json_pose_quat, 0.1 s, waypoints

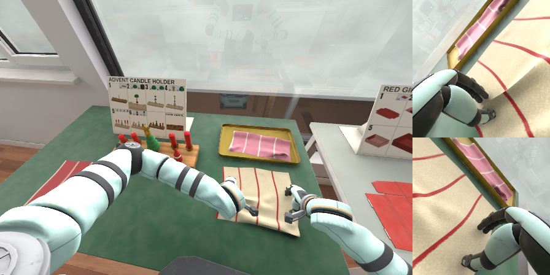R 430 -194 15, 1 0 -100, 100 9 1, 51, tips 13 9 104, 18 70 105, 4 74 105. L 414 20 13, 0 1 -100, -100 -8 0, 20, tips 13 -23 104, 17 -55 105, 3 -58 105. Base. Head 15 38. Camera 154 21 588, 66 21 -72, 26 -97 -4
{"right": {"position": [0.430, -0.194, 0.015], "rotation": [0.004, 0.675, 0.738, 0.004], "gripper": 0.051, "thumb": [0.013, 0.009, 0.104], "index": [0.018, 0.070, 0.105], "middle": [0.004, 0.074, 0.105]}, "left": {"position": [0.414, 0.020, 0.013], "rotation": [0.003, -0.736, 0.676, 0.001], "gripper": 0.020, "thumb": [0.013, -0.023, 0.104], "index": [0.017, -0.055, 0.105], "middle": [0.003, -0.058, 0.105]}, "base": [0.000, 0.000, 0.000], "head": [0.263, 0.662]}

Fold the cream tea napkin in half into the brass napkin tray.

{"right": {"position": [0.427, -0.195, 0.013], "rotation": [-0.001, 0.677, 0.736, 0.003], "gripper": 0.052, "thumb": [0.013, 0.007, 0.104], "index": [0.018, 0.072, 0.105], "middle": [0.004, 0.072, 0.105]}, "left": {"position": [0.414, 0.020, 0.011], "rotation": [0.002, -0.737, 0.676, 0.001], "gripper": 0.023, "thumb": [0.013, -0.022, 0.105], "index": [0.018, -0.057, 0.105], "middle": [0.003, -0.057, 0.105]}, "base": [0.000, -0.001, 0.000], "head": [0.265, 0.662]}
